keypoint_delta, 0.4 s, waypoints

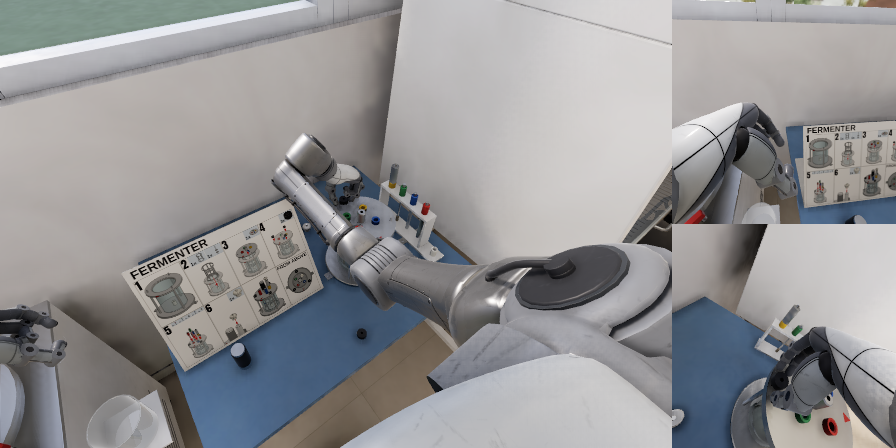R 23 648 681, 0 100 0, 88 0 48, 32, tips 15 27 134, 26 75 136, 7 75 135, -11 44 65. L -437 495 208, 40 82 41, 72 0 -70, 18, tips 16 -27 122, 18 -75 123, 7 -47 80, -11 -43 71. Base. Head -34 48. Camera 1618, 0 75 67, 100 0 0

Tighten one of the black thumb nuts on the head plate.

R501502501496499497503499501t500499500i500500500m500501500r500499505 L500500500497499503504499497t500500500i500500500m500500500r500499500 B500500500 E500500
